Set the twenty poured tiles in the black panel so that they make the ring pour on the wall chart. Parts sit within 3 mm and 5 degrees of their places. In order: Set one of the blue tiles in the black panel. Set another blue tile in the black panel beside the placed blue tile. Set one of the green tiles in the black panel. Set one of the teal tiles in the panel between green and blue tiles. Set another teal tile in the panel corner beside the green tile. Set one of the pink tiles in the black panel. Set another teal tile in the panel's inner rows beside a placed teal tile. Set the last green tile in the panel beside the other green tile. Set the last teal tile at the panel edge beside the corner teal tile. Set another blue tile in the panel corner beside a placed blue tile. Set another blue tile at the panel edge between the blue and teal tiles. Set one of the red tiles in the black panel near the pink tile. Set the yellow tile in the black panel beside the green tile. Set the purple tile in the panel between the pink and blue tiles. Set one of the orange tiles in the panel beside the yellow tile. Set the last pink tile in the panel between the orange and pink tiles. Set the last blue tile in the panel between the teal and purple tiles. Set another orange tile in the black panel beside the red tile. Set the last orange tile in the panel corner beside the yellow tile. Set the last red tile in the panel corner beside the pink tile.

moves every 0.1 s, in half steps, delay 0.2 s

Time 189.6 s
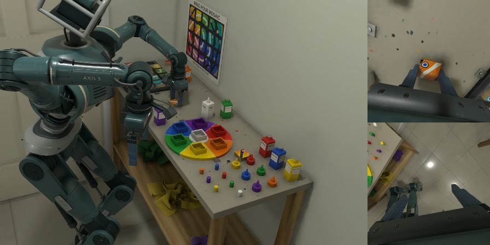C532 R478660464500600500485500401110e403605462 L504729657500600500441500581047e450657707

L500500500500500500492
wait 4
L500484500
L499468504500496500500
L489450525500478500500
L475444548500456502500
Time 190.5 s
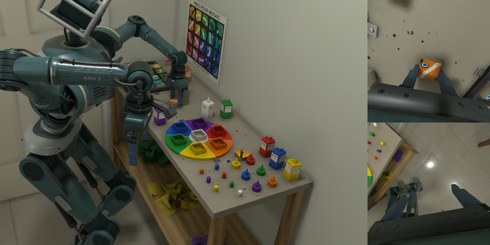C532 R478660464499600500485500401110e403605462 L504725657501600500440500580047e449657707

L462450571500438500500
L455464587500424500500
Re500498500 L450476594500418500500e399520507
L450484594500418502500e408526499
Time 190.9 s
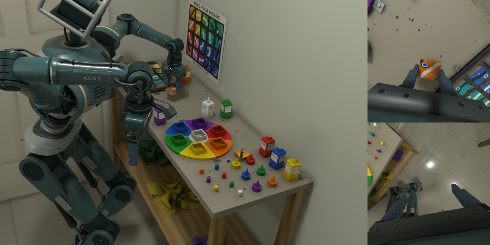C532 R478660464499600500485500401110e403605462 L496715671501600500412501548047e432657711

L450488594500416502500
L449490597502416500500
L449492597502416500500
L450494594502416500500e436512485
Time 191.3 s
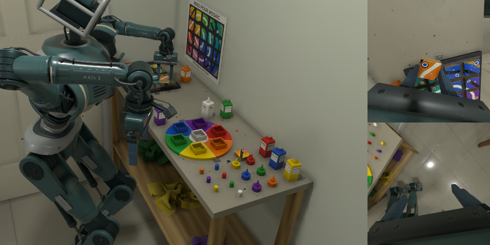C532 R478660464500600500485500401110e403605461 L485712691500600500401500487047e412662710

L450498594500416502500e446514485
L450498594500418500500e456510485
L449500597502418500500e462506485
L449502597502418500500e471506488
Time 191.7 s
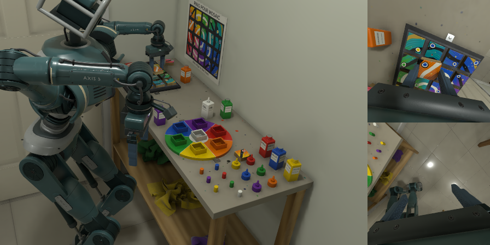C532 R478660464499600500485500401110e403605462 L475712712500600499428499431047e400664706

L450504594502416500500e478504490
L450506594502416500500e484502493
L448510595502418502500e489504494
L450512592502420500500e498504498
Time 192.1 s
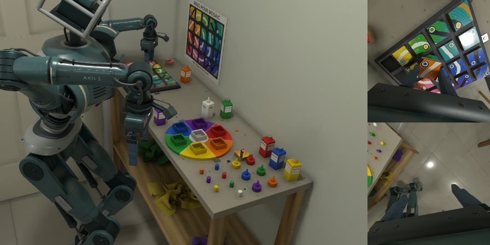C532 R478660464500600500485500401110e403605462 L464713732500600499482499402047e395665704

L456518583502428500500e504506501
L463520569502440500500
L477522546502460502500
L488520523502478502500
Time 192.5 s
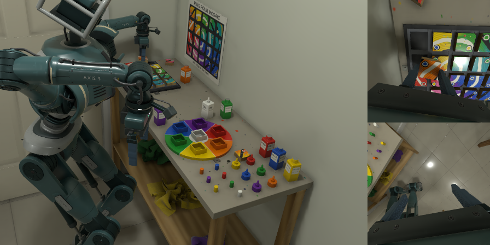C532 R478660464500600500485500401110e403605462 L454716750500600499535499406047e395666704

L496512509
hold
hold
hold
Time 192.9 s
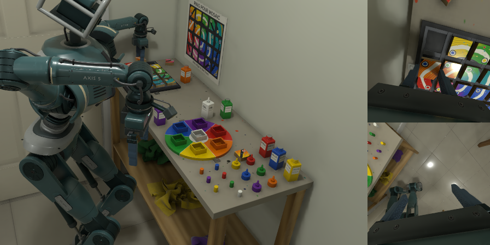C532 R478660464500600500485500401110e403605461 L452719753500600500544500410047e396666704

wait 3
L500510500503500493500
L500520500504500489500
L500524500502500491500
L500524500
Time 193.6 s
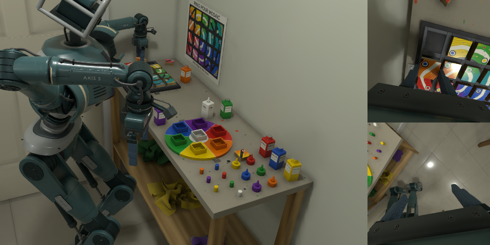C532 R479660464499600500485500401110e403605462 L452721753503600501544500410047e394668703

L500520500
L500514500e500508498
L500508500e500508498
L500506500502500502510e500508498
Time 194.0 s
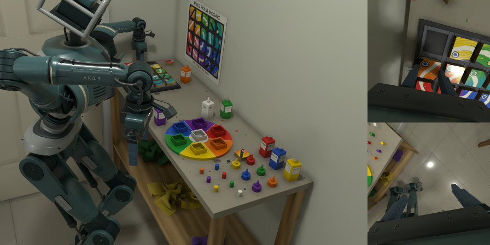C532 R478660464500600500485500401110e403605462 L453725753505600502544499410047e393669703

L500502500502500500506e498502498
L500502500500500500500
hold
hold
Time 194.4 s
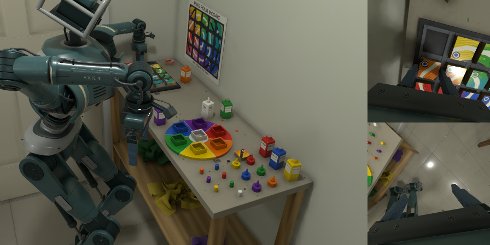C532 R478660464500600500485500401110e403605462 L453726753505600503544500410053e393670702

hold
L502482500
L511466504502504498540
L547460521504516489500
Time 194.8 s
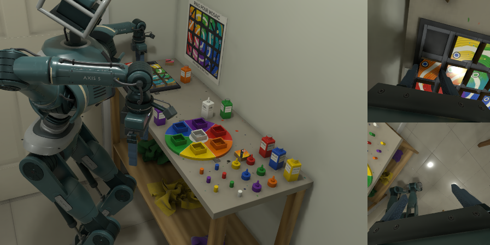C532 R478660464500600500485500401110e403605462 L453725753505600503544500410053e393669703

L586462539508530478500e554500523
L617474551508540472500e577504527
L628488555508544468500e591500526
L621500550506542470500e596494521
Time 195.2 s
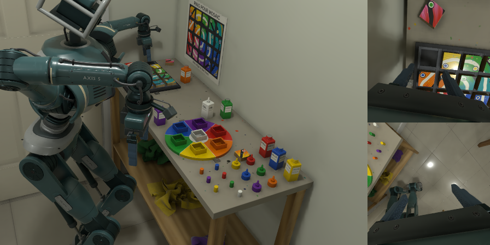C532 R478660464500600500485500401110e403605462 L469717760520598504526499403080e403669707

L601508542505536474500e593490515
L567512529504524481500
L537514519502512489500
L514512509501504496500
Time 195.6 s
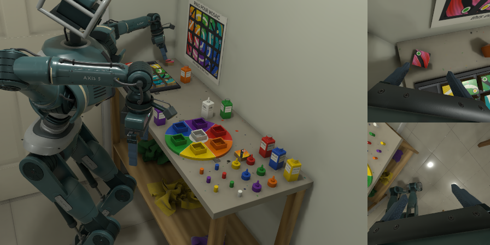C532 R479660464499600500485500401110e403605462 L490718769539592500500500400093e422667710

hold
hold
hold
hold
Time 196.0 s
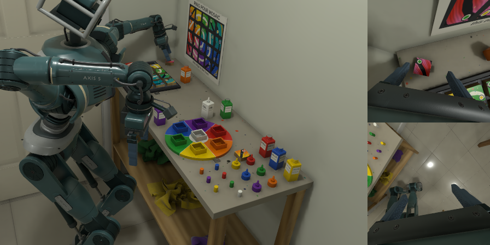C532 R478660464500600500485500401110e403605462 L492719770541591499498500400093e425666710

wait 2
L503486493500502500467
L508472482
L521458455498506502500
L532454426499512506500
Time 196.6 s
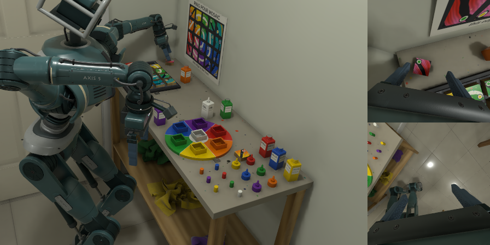C532 R478660464499600500485500401110e403605462 L493716768541591499497500400082e423666710

L543456401500516508500e483506497
L548464388500516508500
L553472381499518506500
L552478379500518508500
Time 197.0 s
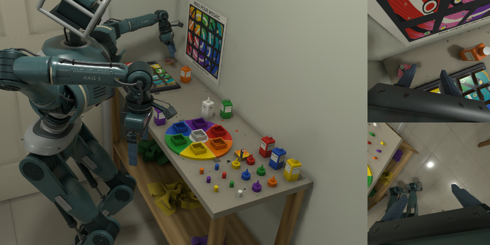C532 R478660464500600500485500401110e403605462 L501707749536593496487500401060e420666710

L554482378502518508500
L554484378502518508500e537490502
L552488379500518508500
L552488379500520508500
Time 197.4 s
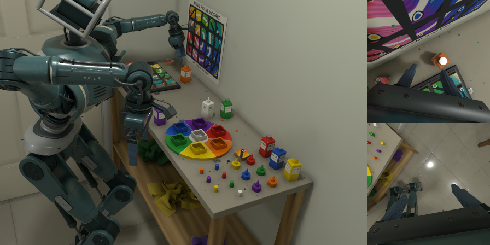C532 R478660464499600500485500401110e403605462 L512703723529596493474501403060e424664711

L552492379502520508500
L552492379501518506500
L552494379502518508500
L553496381502518508500
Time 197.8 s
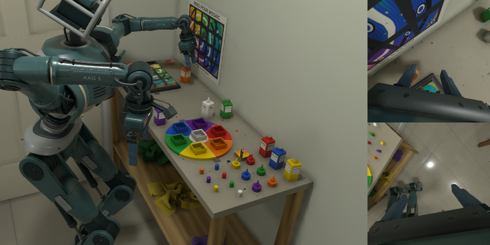C532 R478660464499600500485500401110e403605462 L523700697522597491461501408060e437657710

L552496379502518508500
L553496381503518505500e594460462
L553498381503520505500
L553498381503520505500
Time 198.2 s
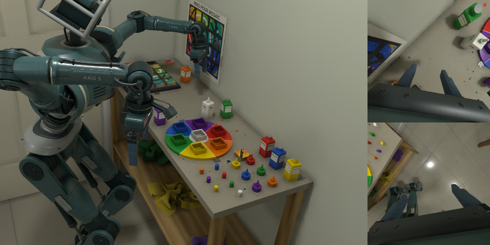C532 R478660464500600500485500401110e403605462 L535700671515598491449500414060e457649704

L551502381504518507500
L553502381506518507500
L553504381505518505500
L551506381505518505500e582484401
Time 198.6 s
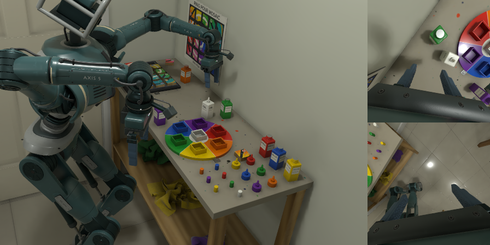C532 R478660464500600500485500401110e403605462 L546700645509599493437500422060e478644689

L553506383505518505500
L553508381505518505500
L551514381505518505500
L550520387505518503500
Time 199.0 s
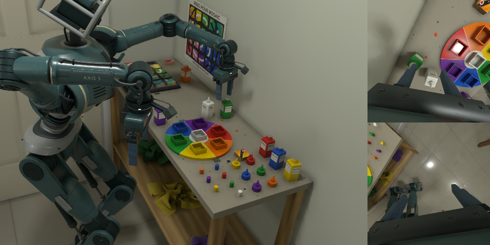C532 R478660464500600500485500401110e403605462 L557701620503600496428500431060e495642666

L542532406505516503500
L530542430504512501500
L517540466
L506532491
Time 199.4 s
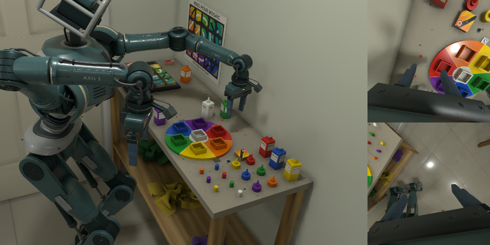C532 R478660464500600500485500401110e403605462 L566707599500600500420500440060e503648639

L500518502
L500508502
hold
hold
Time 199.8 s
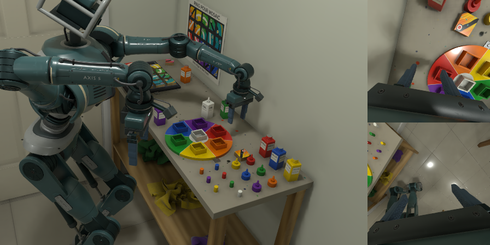C532 R478660464500600500485500401110e403605462 L567712598500600500420500440060e503651637

B500500499
B502498489
B505494471
B508490455
B509489448
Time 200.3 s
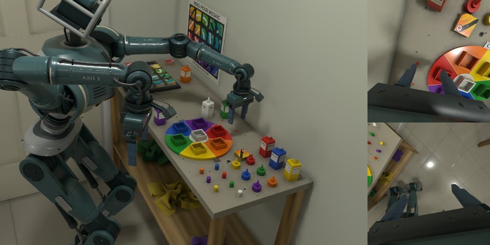C532 R476660463499600500483499401110e400605461 L568712594500600500419500442060e506651633

B508490452
B506493467
B503497486
hold
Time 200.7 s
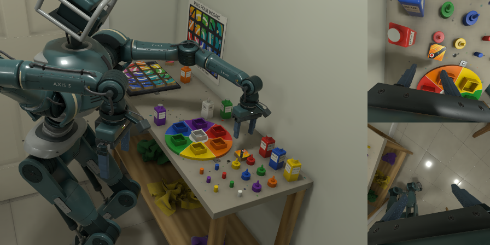C532 R462660448500600500469500405110e386605458 L571712565500600500411500454060e515651614

hold
hold
hold
hold
